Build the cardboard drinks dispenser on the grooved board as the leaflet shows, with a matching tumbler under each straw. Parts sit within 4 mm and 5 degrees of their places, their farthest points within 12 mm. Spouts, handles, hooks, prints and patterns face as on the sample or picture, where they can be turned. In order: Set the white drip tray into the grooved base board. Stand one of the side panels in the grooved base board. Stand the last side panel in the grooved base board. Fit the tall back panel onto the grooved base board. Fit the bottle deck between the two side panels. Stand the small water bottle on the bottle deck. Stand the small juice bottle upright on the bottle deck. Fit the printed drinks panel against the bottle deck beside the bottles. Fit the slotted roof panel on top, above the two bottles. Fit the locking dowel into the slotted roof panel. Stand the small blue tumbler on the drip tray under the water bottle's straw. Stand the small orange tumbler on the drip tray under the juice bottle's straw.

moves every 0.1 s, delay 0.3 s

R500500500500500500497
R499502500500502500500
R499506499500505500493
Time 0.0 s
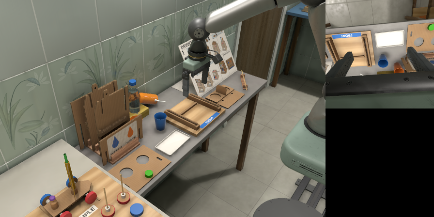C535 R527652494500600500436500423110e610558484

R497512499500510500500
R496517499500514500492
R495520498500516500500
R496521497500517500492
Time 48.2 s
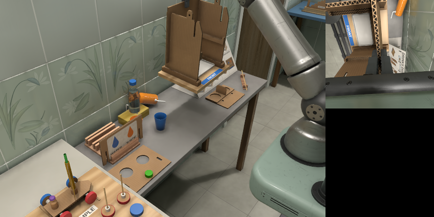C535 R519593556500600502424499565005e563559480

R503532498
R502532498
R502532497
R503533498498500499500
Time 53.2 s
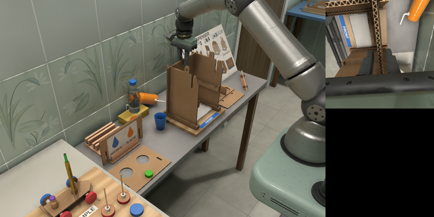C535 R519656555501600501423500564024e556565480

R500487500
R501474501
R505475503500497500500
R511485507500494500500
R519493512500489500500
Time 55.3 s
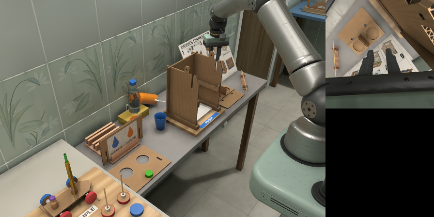C535 R558667580500600500403500476024e579570499

R518533511500482500500
R517533510500482500500
R517532510500483500500
R516529509500484500500
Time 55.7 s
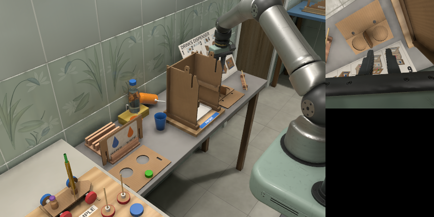C535 R565679584500600500412500453024e584579505

R514525508501486500500
R509517506501490500500
R505510503500494500500
R502505502
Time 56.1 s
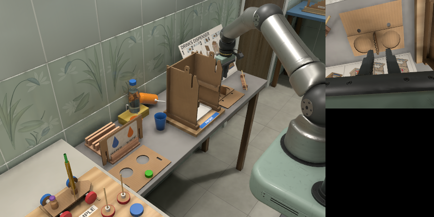C535 R573695588500600499429500430024e589590511

hold
R500500500
hold
hold
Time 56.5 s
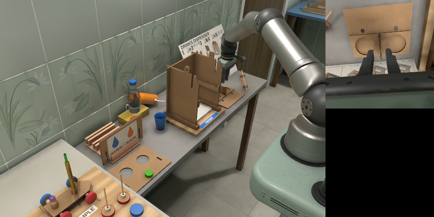C535 R575699590500600500435500424024e591594513

hold
R500510499
R500520499
R499524499
R499524500
R500522500
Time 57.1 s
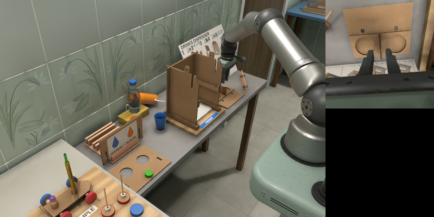C535 R575699590500600500435500424024e591595514

R500519499
R500510499
R500503500
hold
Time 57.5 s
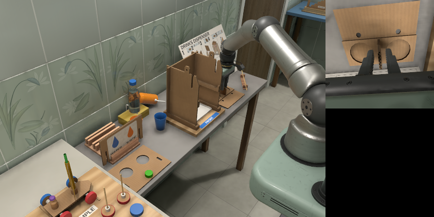C535 R575709589500600500435500424024e590602515

R500500500500500500476
hold
hold
hold
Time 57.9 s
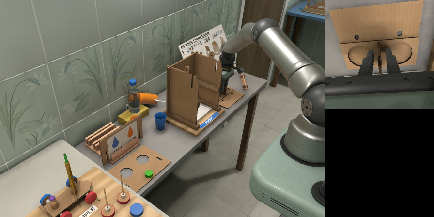C535 R575713589500600500435500424024e590604516

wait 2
R500485500
R500468500
R498455498
R495451495
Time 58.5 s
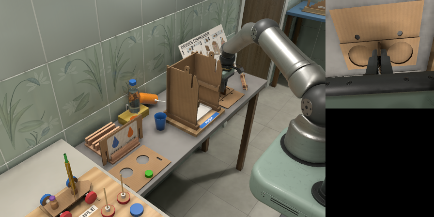C535 R575713589500600500435500424005e590604516

R493448494
R493446493
R493446493
R492446493
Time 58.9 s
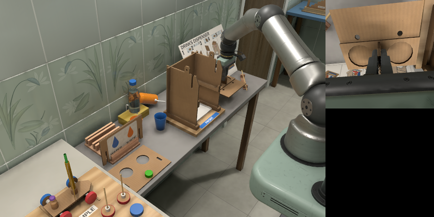C535 R574693588500600500435500424005e590591512

R492446493
R492446492500499500500
R493446493
R493447493
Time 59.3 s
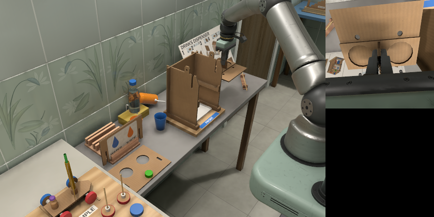C535 R570669585500600500434500424005e590575505

R492449493
R490453491
R485465487
R480477481
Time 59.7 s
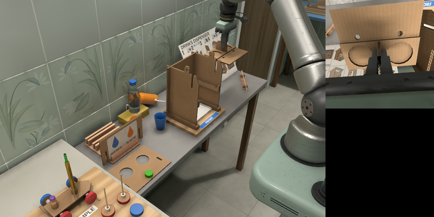C535 R568648582500600500435500424005e590564498

R473487473
R466493466
R462498463499499500500
R460500462
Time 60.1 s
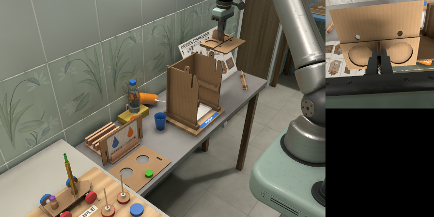C535 R560631575500600500435500424005e588557491

R460503462
R463505463
R469505470
R478504479
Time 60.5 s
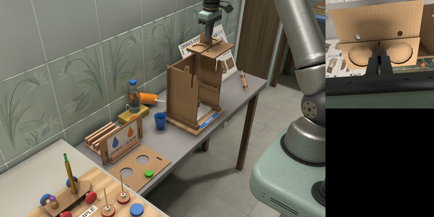C535 R543631558500600500436500423005e583550481

R488502489
hold
R500500500
hold
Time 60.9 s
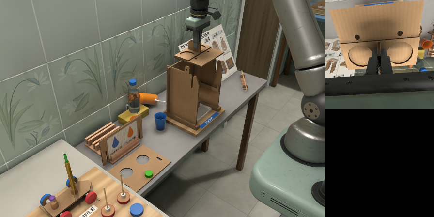C535 R532633547500600500436500423005e578546475

R500502500
R500510499
R499520499
R499526500
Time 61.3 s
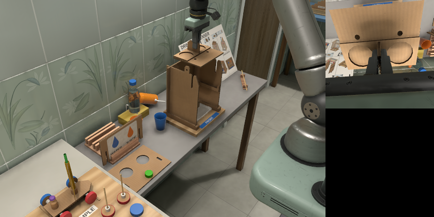C535 R531633546500600499436500423005e578546474

R499528501
R499530501
R499533501
R498534502
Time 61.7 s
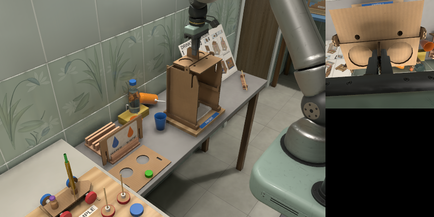C535 R530640546500600499436500423005e577548476

R498534502
R498534502
R499532502
R499526501
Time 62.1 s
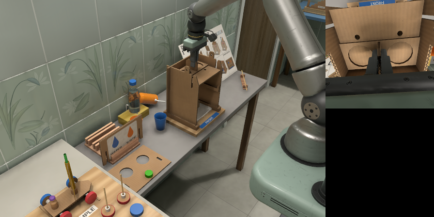C535 R530656547500600499436500423005e574553480

R500520500
R500516500
R501515500
R501513500
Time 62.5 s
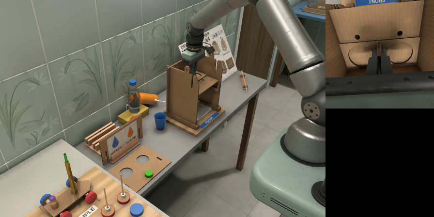C535 R529668547500600499436500423005e571559485

R501511499
hold
R500502500
hold
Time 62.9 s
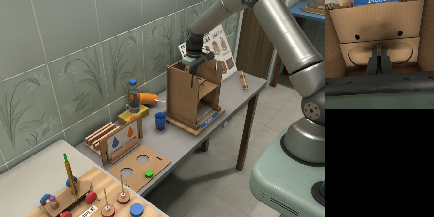C535 R530675547500600499436500423005e569562487

hold
R500501500500499500519
hold
hold
hold
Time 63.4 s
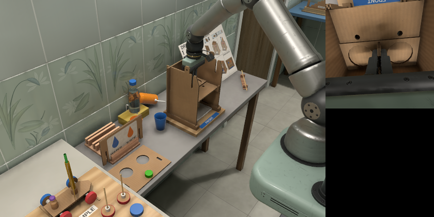C535 R530676547500600499436500423005e569562488

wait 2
R500485500
R499470500500501500500
R494463498501505501500
R488464496502509501500
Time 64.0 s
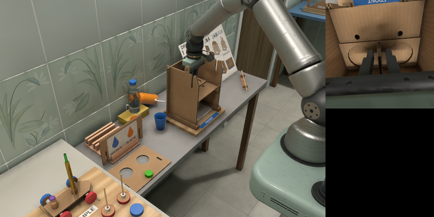C535 R530676547500600499436500423024e569563488

R482462495504512501500
R477461494505515501500
R473465494504517502500
R469472494504517502500
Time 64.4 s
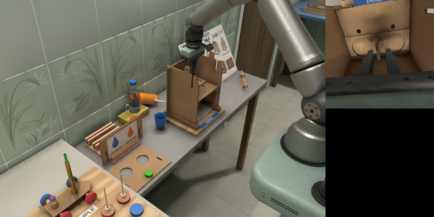C535 R528664547499600500432500426024e571556482

R465481493505517501500
R460490492505517501500
R456500492505517502500
R454507493505517502504
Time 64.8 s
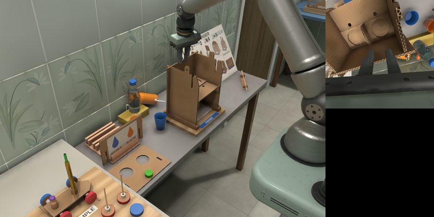C535 R516647544498600508415503447024e567551473

R453512493505517502500
R453516494505517502506
R454519497505517502500
R456522499505516502509
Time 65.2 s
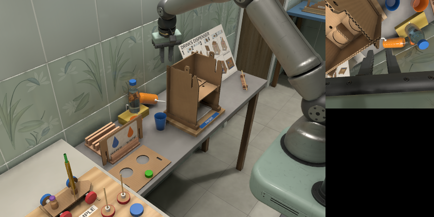C535 R500645541499599515406504467024e555556468

R458525500505516502500
R461525500505516502505
R468521501504513502500
R477516501503509501500
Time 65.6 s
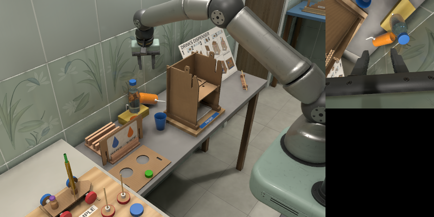C535 R477654539502597523400503496043e540571467

R488508501502505501500
hold
hold
hold
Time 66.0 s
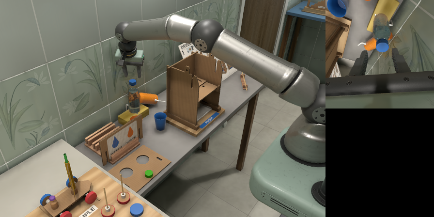C535 R463663539505596528401500516048e530590468

R501509504
R503518507500499500500
R502521508
R501519507
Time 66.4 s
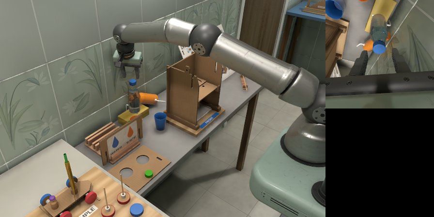C535 R462663539505596529402500517048e530591468

R501517506
R501515504
R500509502
hold
